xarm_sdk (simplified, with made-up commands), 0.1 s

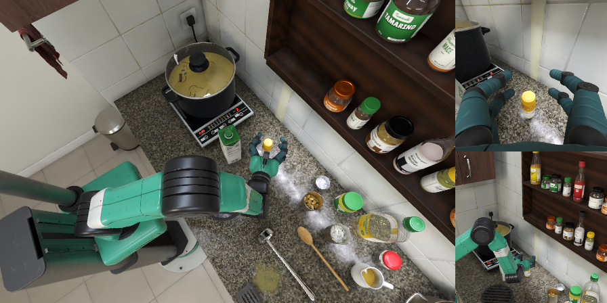R 620 -58 164, 73 63 -27, 66 -75 4, 61, tips 18 -38 147, 18 39 147, -18 39 147, -18 -39 147. Camera 361 -277 897, 15 34 -93, 84 -54 -7
arm.set_servo_cartesian([619.8, -57.8, 164.4, 171.0, -74.0, 50.3])
arm.set_gripper_position(412)
arm.move_thumb(18.4, -38.5, 146.8)
arm.move_index(18.4, 38.6, 146.6)
arm.move_middle(-18.4, 38.6, 146.6)
arm.move_ring(-18.4, -38.6, 146.6)

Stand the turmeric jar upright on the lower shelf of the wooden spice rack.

arm.set_servo_cartesian([617.7, -51.2, 153.0, 179.1, -77.3, 44.5])
arm.set_gripper_position(413)
arm.move_thumb(18.4, -38.7, 147.1)
arm.move_index(18.4, 38.2, 146.7)
arm.move_middle(-18.4, 38.2, 146.7)
arm.move_ring(-18.4, -38.2, 146.8)
